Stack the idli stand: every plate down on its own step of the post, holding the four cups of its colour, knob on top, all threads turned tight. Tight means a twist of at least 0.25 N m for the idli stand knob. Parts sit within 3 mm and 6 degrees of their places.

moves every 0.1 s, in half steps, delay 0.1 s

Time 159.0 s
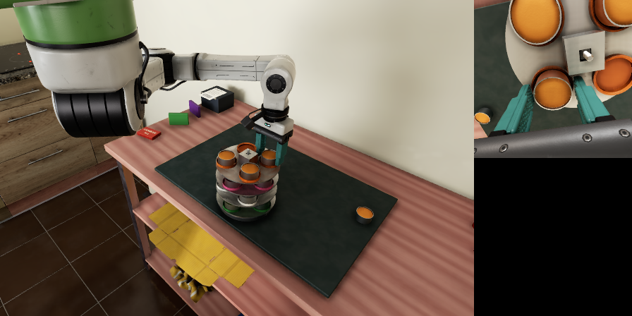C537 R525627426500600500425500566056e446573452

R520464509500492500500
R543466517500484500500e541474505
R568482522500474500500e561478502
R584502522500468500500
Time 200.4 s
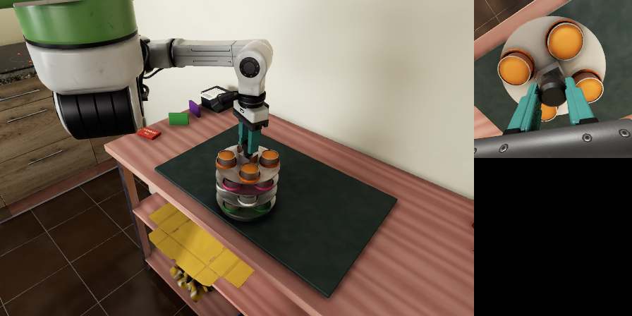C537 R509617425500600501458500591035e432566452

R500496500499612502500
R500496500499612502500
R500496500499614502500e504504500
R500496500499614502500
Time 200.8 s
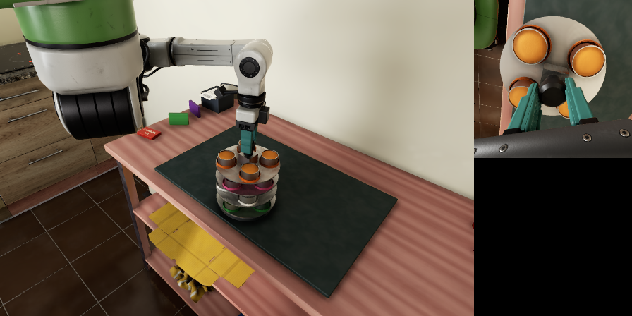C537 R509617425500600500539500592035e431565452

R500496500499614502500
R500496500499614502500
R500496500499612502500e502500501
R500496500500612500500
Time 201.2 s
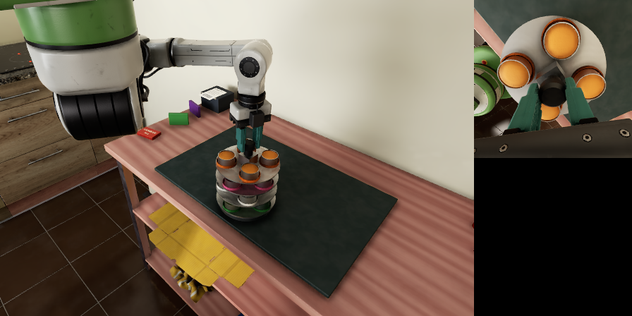C537 R509617425500600500595500533035e431565452

R500496500502614501500
R500496500502614501500e504500500
R500496500502614501500
R500496500502614501500
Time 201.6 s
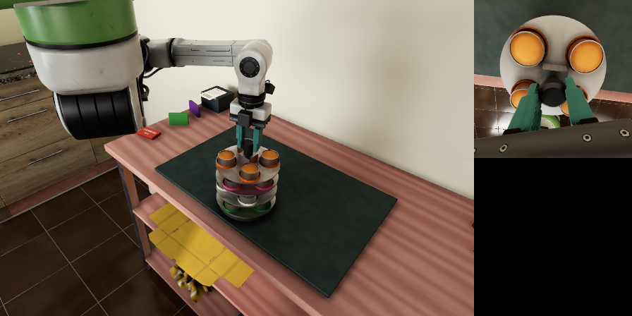C537 R509617425500600500588500452035e431566452

R500494500502614501500
R500494500502612501500e502504501
R500494500500606500500
R500494500500568500500
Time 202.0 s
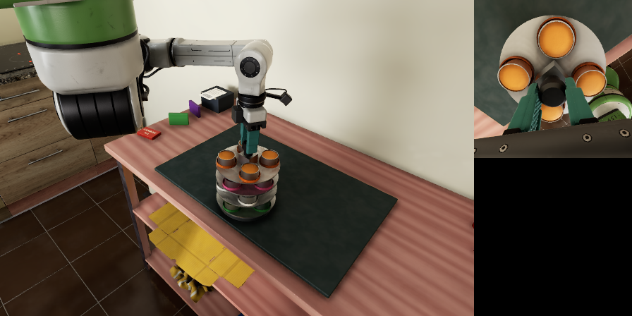C537 R509617425500600500523500403035e432566452

hold
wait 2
R500494500500502500510
hold
hold
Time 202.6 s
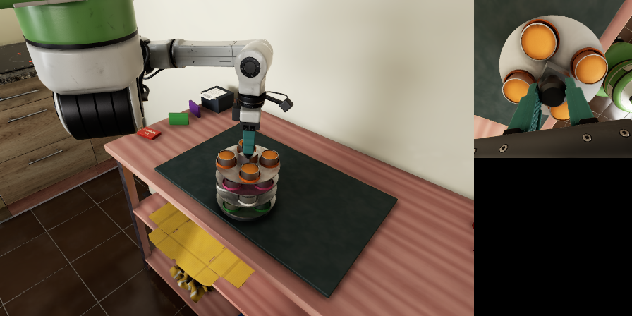C537 R509617425500600500494500400035e432566452

hold
hold
hold
R500502500500492500500
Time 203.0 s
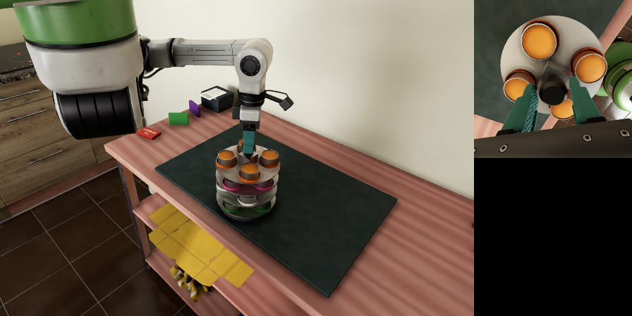C537 R509617425500600500494500400045e432566452

R498506499502478501500
R498506499502452501500
R500502500500420500500e498508499
R500500500500398500500
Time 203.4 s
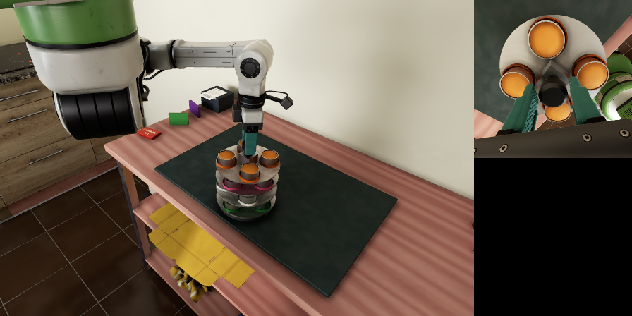C537 R509618425500600500519500402045e432567452

R500498500500392500500
R501500498500390500500
R500500500500390500500e499488502
R500500500500390500500e495474504
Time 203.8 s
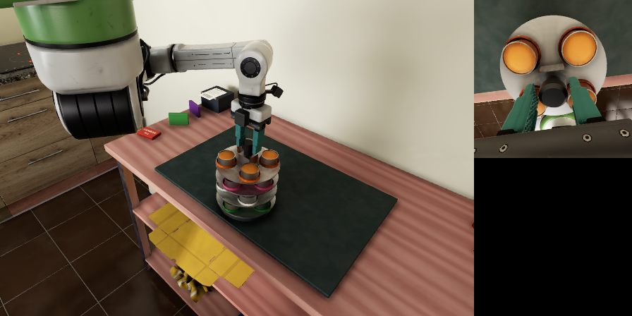C537 R509618425500600500578500437045e432570451

R498498499502390501500
R498498499500390500500e498506499
R500498500500390500500
R500500500500390500500
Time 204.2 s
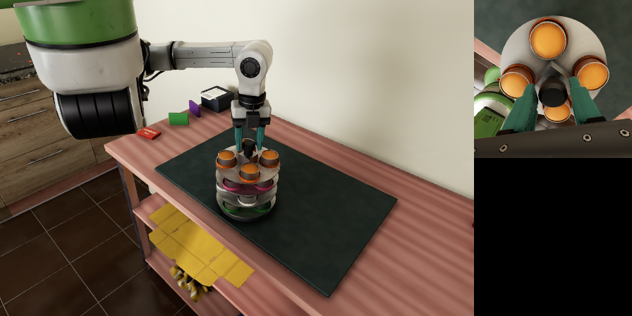C537 R509618425500600500599500513045e432568451

R501500498500390500500e500502500
R500500500502390501500e500476504
R500498500502390501500
R501498498500390500500e500504500
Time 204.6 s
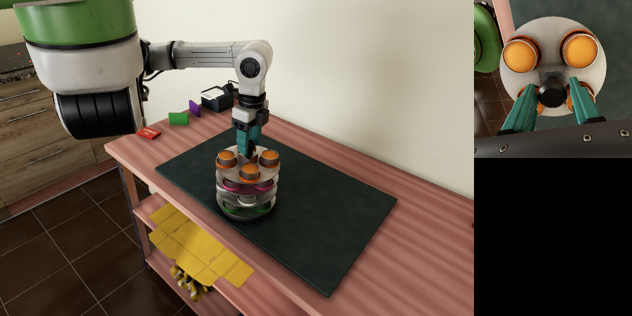C537 R509618425500600500550500587045e432568451

R500500500500390500500
R498500499500390500500e501510498
R500500500500390500500e497498501
R500498500500390500500e498478503
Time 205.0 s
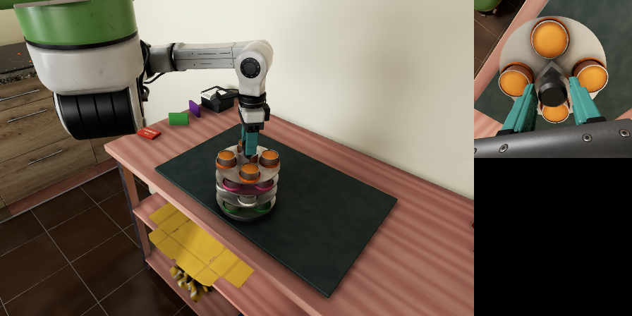C537 R509618425500600500472500596045e432569451

R500498500500390500500
R498500499500390500500e498504499
R500500500500390500500
R500500500500390500500
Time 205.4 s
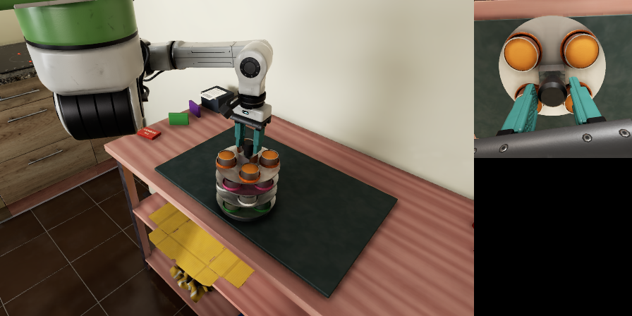C537 R509618425500600500411500545045e432568451

R501500498500390500500e501512498
R500498500500390500500e498478503
R500498500500390500500e498474503
R500500500500390500500
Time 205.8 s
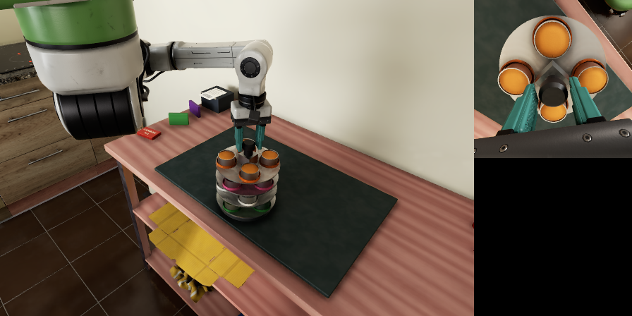C537 R509618425500600500403500476045e432568451

R500500500500390500500
R498500499500412500485e501508498
R498498499502452501500
R500498500502482501500
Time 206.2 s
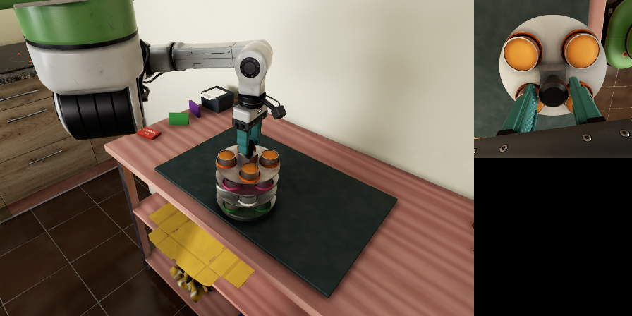C537 R509618425500600500449500414045e432569451

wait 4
R500500500501500498495
hold
hold
hold
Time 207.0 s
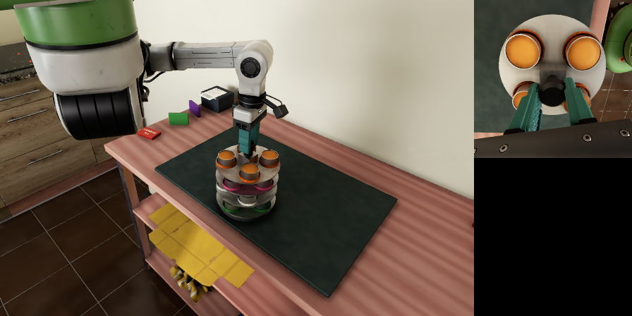C537 R509618425499600500452500412033e432568451

hold
hold
R500502500
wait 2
R500502500500542500500
R500502500500584500500
R500502500498600499500
R500502500498604499500e497486501
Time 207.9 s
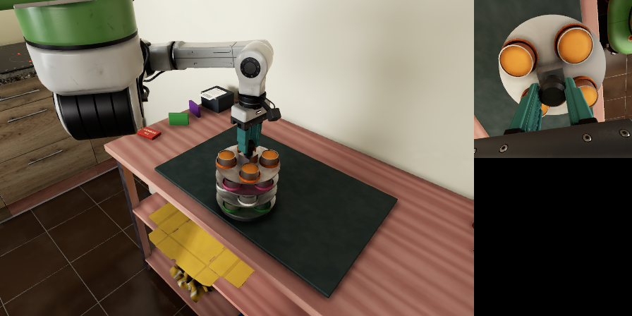C537 R509618425499600500424500435034e432568451

R500502500500606500500
R500502500500608500504
R501502498500610500500
R499500497500610500490
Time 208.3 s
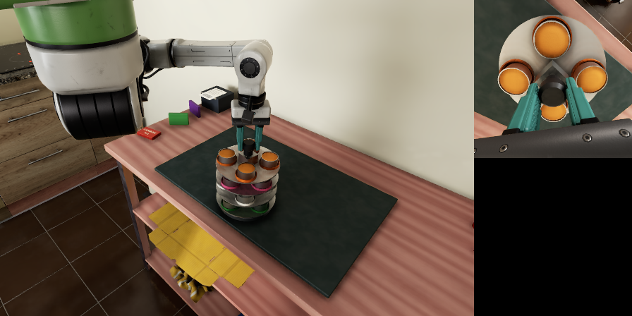C537 R509618425500600500400500501036e432566452

R499500497500610500490
R500500500499608502500
R500500500499608502504
R501500498500608500500e500506500
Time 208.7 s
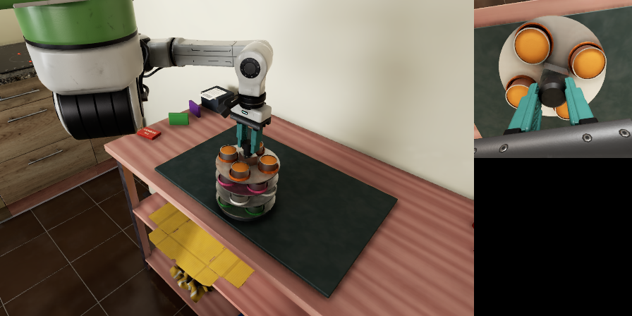C537 R509618425500600500427500569034e432565452

R499498497500606500500
R499498497500600500500
R500498500500566500500
R500498500500528500500
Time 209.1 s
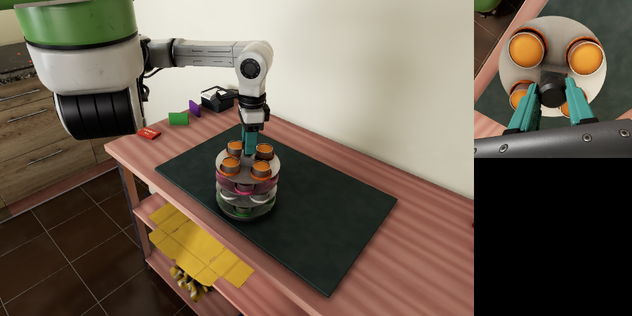C537 R509618425499600500488500599035e432565452

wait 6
R500496500
hold
hold
R500496500500504500525
hold
hold
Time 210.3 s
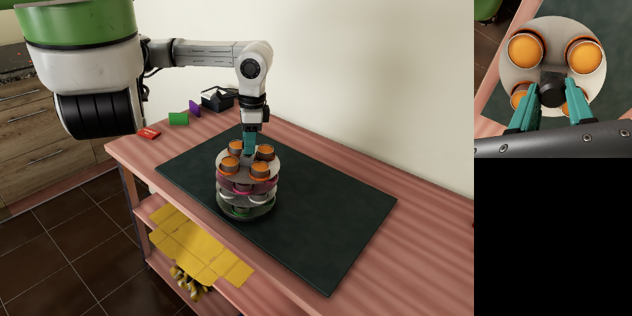C537 R509618425500600500493500600035e432565452

hold
hold
hold
hold
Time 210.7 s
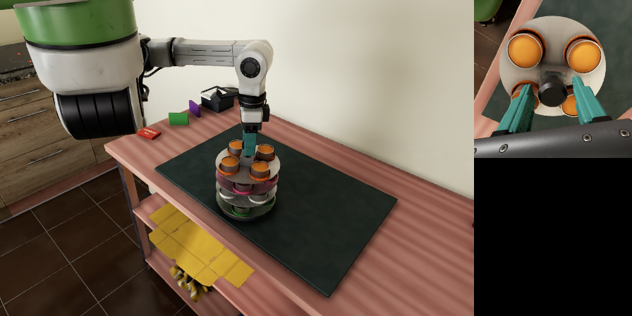C537 R509618425500600500494500600057e432565452

hold
R501492498
R501478498e502502501
R500458500e502506501
R500438500e508498502
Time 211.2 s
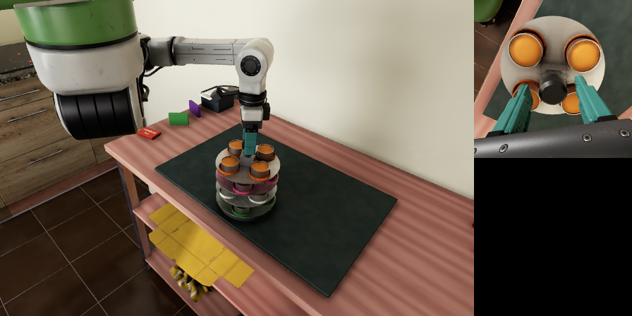C537 R509616425500600500494500600060e432565452

R500428500e514492503
R500426500e519496504
R499438497e519502504
R499456497
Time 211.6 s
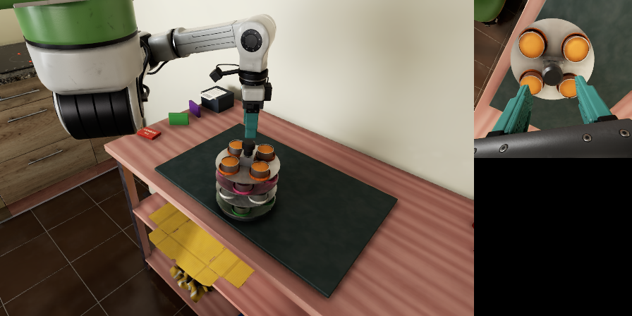C537 R509601425500600500494500600060e435564452

R500476500
R502488501
R500498500
hold
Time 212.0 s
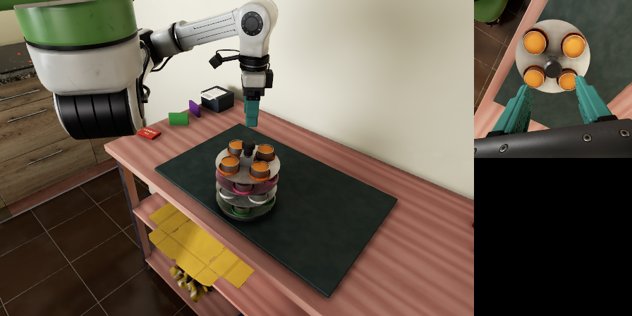C537 R509595425500600500494500600060e437563453

hold
hold
hold
R500502500
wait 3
R500518500500500500486
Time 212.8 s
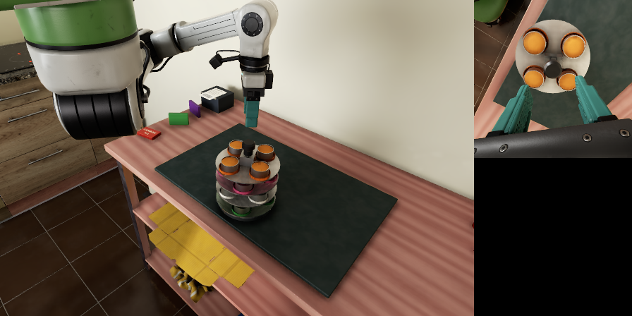C537 R509595425500600500494500600060e437563453

R501540498e485508498
R501562498e479506497
R498572499e479504497
R498572499e483504497
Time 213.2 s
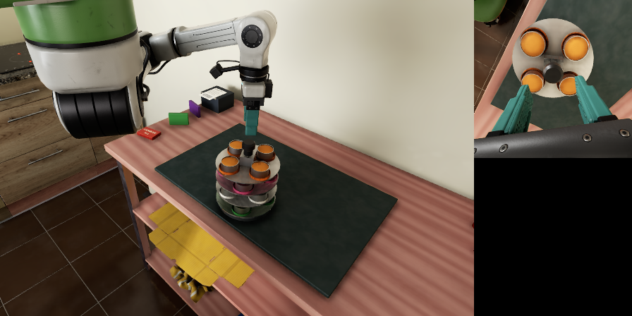C537 R510601425500600500494500600060e435564452

R500558500e488508498
R500540500e492510498
R500524500500500500460
R500512500500500500460
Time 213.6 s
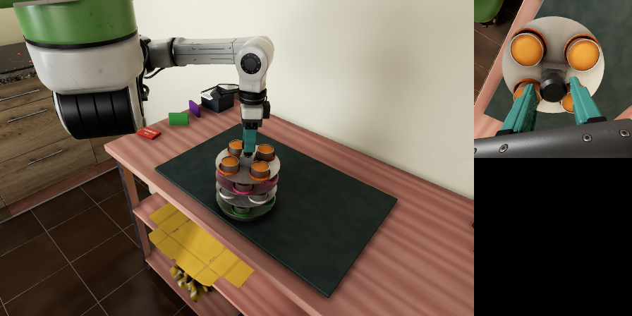C537 R509615425499600500494500600046e432566452

R500504500500500500463
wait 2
R500498500
R500492500
R500490500500490500500
R500490500500480500500
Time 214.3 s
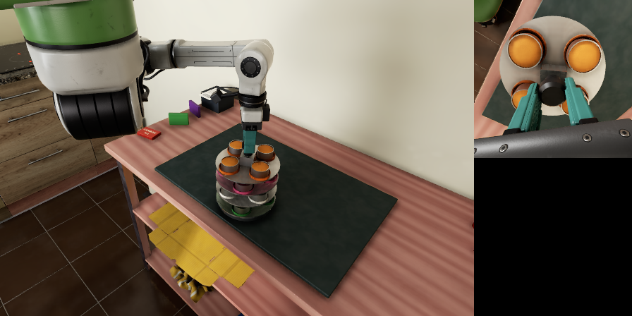C537 R509617425499600500494500600034e432567452

R500490500500462500500
R500490500501448498500
R498490499501438498500
R500490500501430498500e498502499
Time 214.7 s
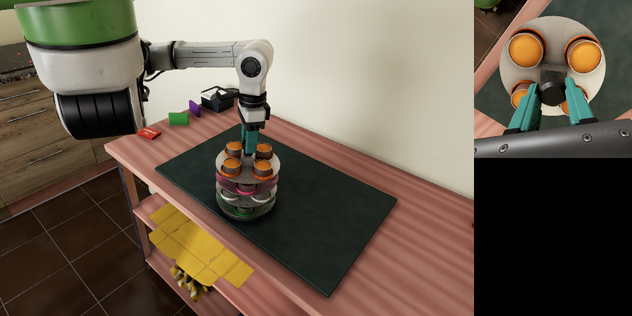C537 R509617425499600500472500596034e432568451

R501490498501426498500e500500500
R500490500500428500500e502494501
R500490500500434500500e500472504
R500490500500442500500e500466504
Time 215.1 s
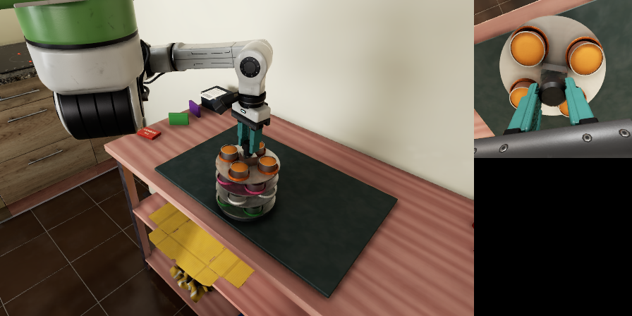C537 R509617425500600500434500575034e432569451

R500490500502456501500e502478504
R500490500502470501500
R500496500502482501500
R499502502
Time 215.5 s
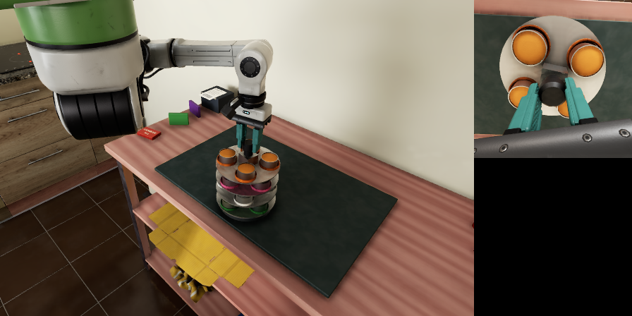C537 R509617425500600500411500546034e432566452

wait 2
R500504500
R500506500500500500500
R500506500500524500500
R500506500500546500500
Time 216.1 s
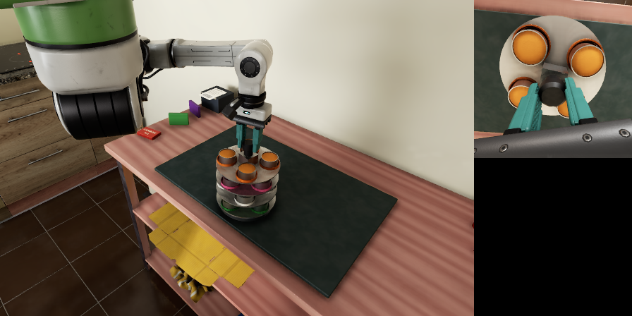C537 R509617425500600500410500543034e432566452

R498506499500544500500
hold
hold
hold
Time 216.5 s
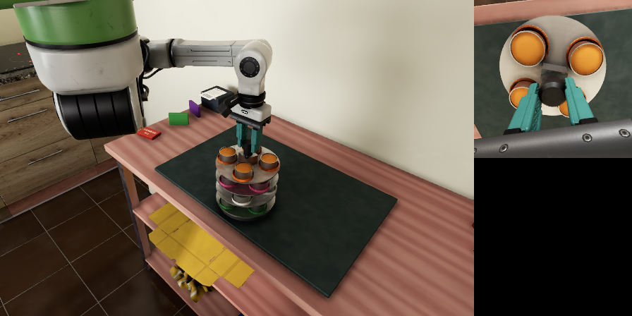C537 R509618425500600500419500559034e431566452

R501506498502510501526
hold
hold
hold
hold
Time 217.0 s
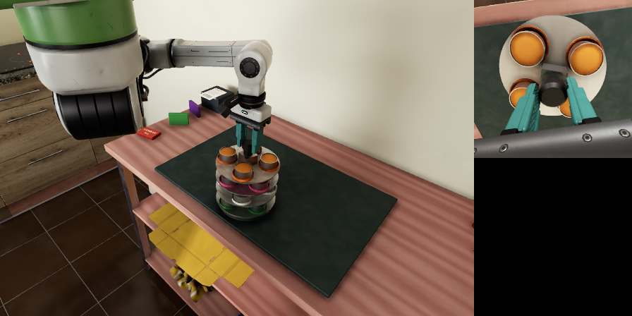C537 R509618425500600500421500561043e431566452

hold
hold
hold
R498492499
R498478499
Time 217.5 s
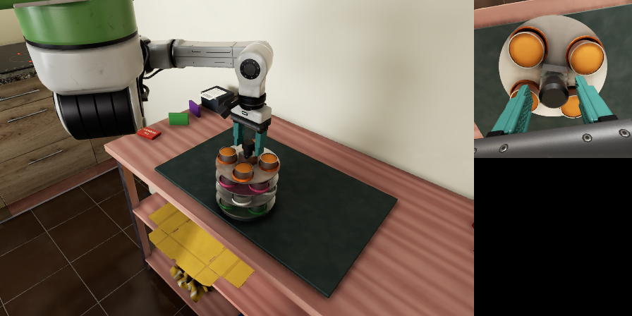C537 R509618425500600501422500563060e432566452

R500458500e503492502
R503438499e512500502
R501428498e517500503
R500426500e519498504
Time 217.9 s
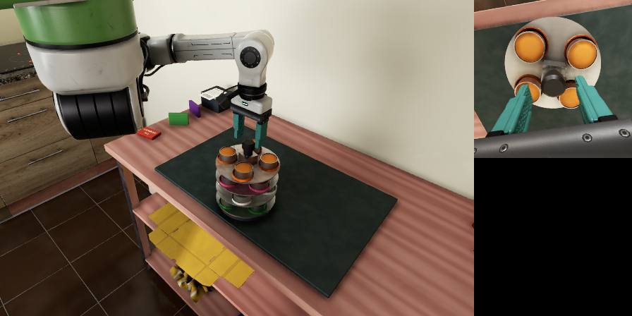C537 R509610425500600501422500563060e433565452

R500438500e511492504
R498456499e515496502
R498474499e511500501
hold
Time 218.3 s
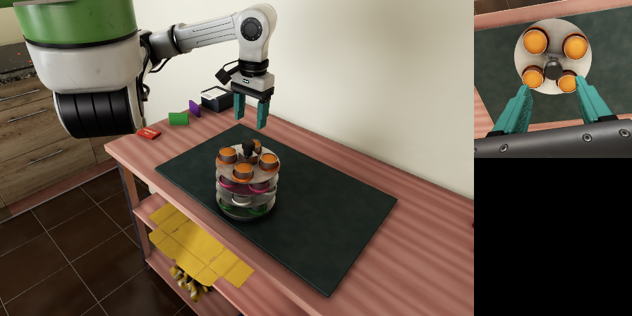C537 R509598425500600501422500563060e436564453

hold
hold
hold
hold
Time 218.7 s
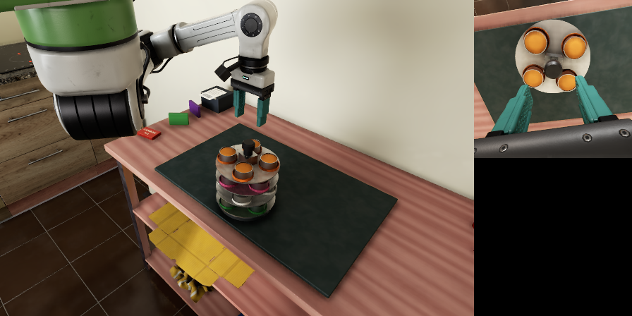C537 R509596425500600501422500563060e437564453

hold
hold
hold
hold
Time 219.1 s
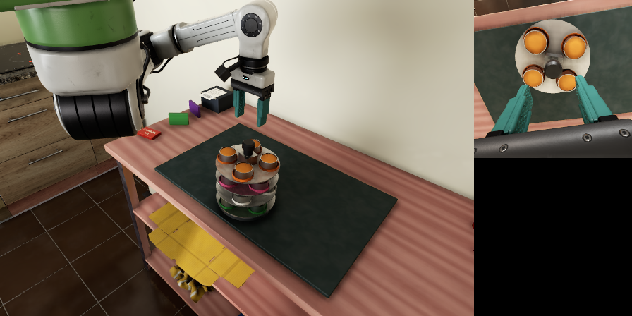C537 R509596425500600501422500563060e437564453

hold
hold
hold
hold
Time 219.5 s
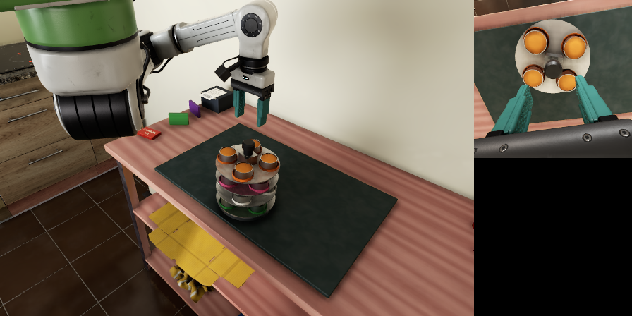C537 R509596425500600501422500563060e437564453

done
